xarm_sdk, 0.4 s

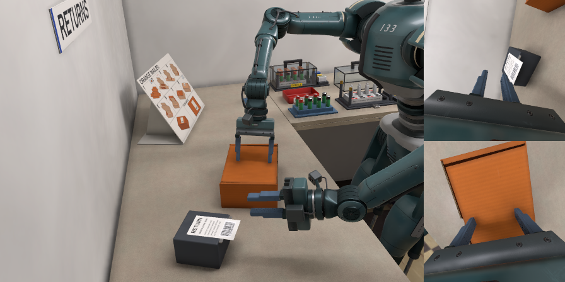R 499 44 97, 12 19 -97, 96 -26 7, 85. L 561 365 148, 92 -37 -12, -11 4 -99, 30. Base. Camera 699 1131 681, -6 -90 -43, -99 11 -8
right.set_servo_cartesian([499.3, 44.0, 96.7, 176.1, -12.3, 75.5])
right.set_gripper_position(656)
left.set_servo_cartesian([561.4, 364.5, 148.1, -97.0, -0.1, -112.0])
left.set_gripper_position(230)
base.move(0.0, 0.0, 0.0)

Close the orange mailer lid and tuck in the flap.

right.set_servo_cartesian([499.8, 42.0, 110.4, 175.9, -12.2, 75.6])
right.set_gripper_position(655)
left.set_servo_cartesian([561.7, 364.6, 147.9, -97.0, -0.1, -112.0])
base.move(0.2, 0.1, 0.0)
